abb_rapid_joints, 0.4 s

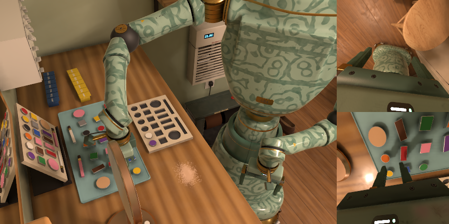R joints 78 51 -85 77 109 -92 99, 534 -368 850, -2 1 -100, -71 -71 1, 35. L joints 17 8 -45 94 51 -118 85, 346 59 686, 0 0 -100, 0 -100 0, 110. Torso joints 321. Base. Camera 1029 -32 1651, -67 -25 -70, -36 93 1
T_ROB_R: MoveAbsJ [78.0,51.5,-85.5,77.1,108.6,-92.3,98.6], vmax, fine, tool0;
T_ROB_R: g_MoveTo 34.9;
T_ROB_L: MoveAbsJ [17.1,7.5,-45.3,94.3,51.5,-117.7,85.3], vmax, fine, tool0;
T_ROB_L: g_MoveTo 110.0;
Set_torso [320.8];
Set_base [0.0,0.0,0.0];

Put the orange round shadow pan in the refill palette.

T_ROB_R: MoveAbsJ [77.6,46.4,-84.5,67.7,107.9,-91.4,93.8], vmax, fine, tool0;
Set_base [0.0,-0.2,0.0];
